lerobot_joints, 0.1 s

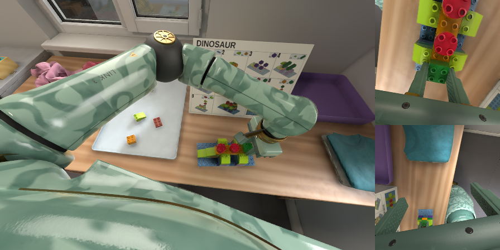R joints 164 77 -125 96 -137 150 -166, 416 -487 356, 0 0 -100, -85 -53 0, 110. L joints 99 -13 -102 85 116 -94 56, 380 -140 81, 0 0 -100, 95 32 0, 31. Torso joints 231. Base. Camera 174 21 507, 46 15 -87, 31 -95 0
{"right_j1.pos": 164.2, "right_j2.pos": 77.0, "right_j3.pos": -125.5, "right_j4.pos": 95.8, "right_j5.pos": -136.6, "right_j6.pos": 149.6, "right_j7.pos": -165.9, "right_grip.pos": 100, "left_j1.pos": 99.2, "left_j2.pos": -13.0, "left_j3.pos": -101.6, "left_j4.pos": 85.5, "left_j5.pos": 115.6, "left_j6.pos": -94.4, "left_j7.pos": 56.1, "left_grip.pos": 28, "t1.pos": 231.4, "forward.pos": 0.0, "left.pos": 0.0, "turn_left.pos": 0.0}

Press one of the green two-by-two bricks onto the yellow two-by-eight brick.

{"right_j1.pos": 164.4, "right_j2.pos": 76.9, "right_j3.pos": -125.5, "right_j4.pos": 95.8, "right_j5.pos": -136.7, "right_j6.pos": 149.7, "right_j7.pos": -166.1, "right_grip.pos": 100, "left_j1.pos": 99.3, "left_j2.pos": -12.8, "left_j3.pos": -101.7, "left_j4.pos": 86.0, "left_j5.pos": 115.3, "left_j6.pos": -94.2, "left_j7.pos": 56.4, "left_grip.pos": 37, "t1.pos": 230.9, "forward.pos": 0.2, "left.pos": -0.1, "turn_left.pos": 0.0}
